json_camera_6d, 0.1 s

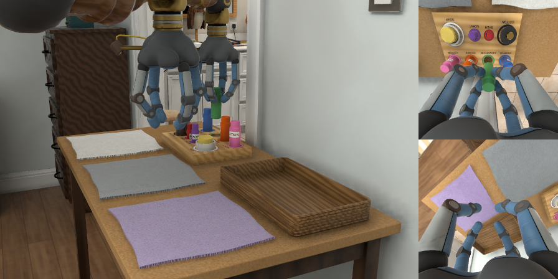R -82 -45 972, 0 96 27, 82 -16 55, 49, tips 0 -35 179, 35 0 179, 0 34 179, -35 0 179. L 22 -131 1411, 0 96 27, -94 -10 33, 26, tips 0 23 178, 23 0 178, 0 -22 179, -23 0 179. Base. Camera 408, 0 -96 -27
{"right": {"position": [-0.082, -0.045, 0.972], "rotation": [-0.575, -0.222, 0.788, 0.818, -0.155, 0.553], "gripper": 0.049, "thumb": [0.000, -0.035, 0.179], "index": [0.035, 0.000, 0.179], "middle": [0.000, 0.034, 0.179], "ring": [-0.035, 0.000, 0.179]}, "left": {"position": [0.022, -0.131, 1.411], "rotation": [-0.345, 0.255, -0.903, -0.939, -0.097, 0.331], "gripper": 0.026, "thumb": [0.000, 0.023, 0.178], "index": [0.023, 0.000, 0.178], "middle": [0.000, -0.022, 0.179], "ring": [-0.023, 0.000, 0.179]}, "base": [0.000, 0.000, 0.000]}

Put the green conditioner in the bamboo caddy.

{"right": {"position": [-0.082, -0.045, 0.972], "rotation": [-0.575, -0.222, 0.788, 0.818, -0.155, 0.553], "gripper": 0.049, "thumb": [0.000, -0.034, 0.178], "index": [0.035, 0.000, 0.179], "middle": [0.000, 0.034, 0.179], "ring": [-0.035, 0.000, 0.179]}, "left": {"position": [0.021, -0.109, 1.417], "rotation": [-0.345, 0.259, -0.902, -0.938, -0.089, 0.334], "gripper": 0.011, "thumb": [-0.001, 0.013, 0.173], "index": [0.010, 0.001, 0.172], "middle": [-0.001, -0.007, 0.171], "ring": [-0.009, 0.000, 0.172]}, "base": [0.000, 0.000, 0.000]}
